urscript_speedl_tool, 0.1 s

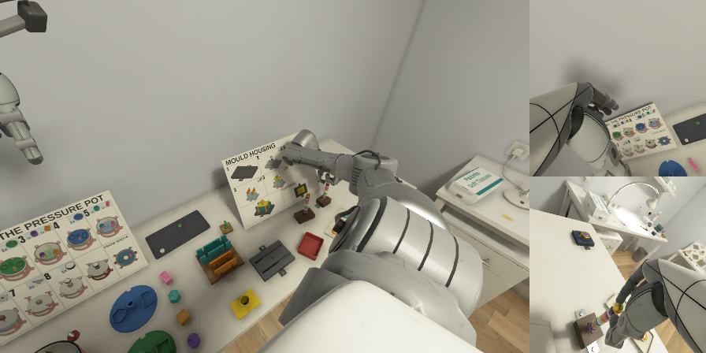R 269 681 724, 6 100 -2, 96 -6 -27, 8, tips 17 33 122, 18 69 124, 7 46 74, -11 44 66. L -373 199 312, 0 100 0, 78 0 -62, 104, tips 9 10 133, 25 -112 135, 6 -113 135, -11 -113 131. Base. Camera 803, 0 66 75, 100 0 0

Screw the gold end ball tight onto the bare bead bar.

speedl(in_tool([0.002, 0.006, 0.003, 0.03, 0.09, -1.69]), a=5) # right
rq_move(232) # right
set_thumb([0.000, 0.000, 0.000]) # right
set_index([0.000, 0.000, 0.000]) # right
set_middle([0.000, 0.003, 0.010]) # right
set_ring([0.000, 0.004, 0.011]) # right
speedl(in_tool([0.000, 0.000, 0.000, 0.00, 0.00, 0.00]), a=5) # left
rq_move(0) # left
set_thumb([0.000, 0.000, 0.000]) # left
set_index([0.000, 0.000, 0.000]) # left
set_middle([0.000, 0.000, 0.000]) # left
set_ring([0.000, 0.000, 0.000]) # left
set_base([0.000, 0.000, 0.00])
